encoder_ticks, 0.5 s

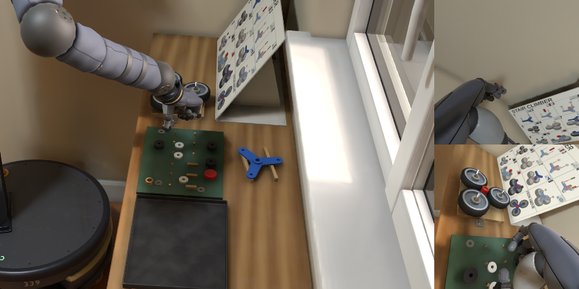R joints 33 80 -75 105 92 -19 -32, 401 -355 837, 0 0 -100, 73 68 0, 19, tips 17 24 106, 17 71 107, 6 43 74, -10 40 66, -21 39 59. L joints 87 -7 -36 71 26 -115 41, 610 -23 1313, 0 0 -100, -100 0 0, 96, tips 15 12 123, 21 -106 124, 4 -106 125, -13 -107 122, -28 -104 102. Torso joints 782. Camera 111 -1605 1815, 24 74 -63, 97 -24 8
2425,2962,1197,3242,3091,1836,1680,19,17,24,106,17,71,107,6,43,74,-10,40,66,-21,39,59,3039,1973,1633,2860,2343,738,2516,96,15,12,123,21,-106,124,4,-106,125,-13,-107,122,-28,-104,102,782

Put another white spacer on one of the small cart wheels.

2311,2942,1245,3185,2685,1928,2184,19,17,23,106,17,70,108,6,44,74,-10,40,67,-21,39,59,3039,1973,1633,2861,2343,738,2516,96,15,12,123,21,-106,124,4,-106,125,-13,-107,122,-28,-104,102,782
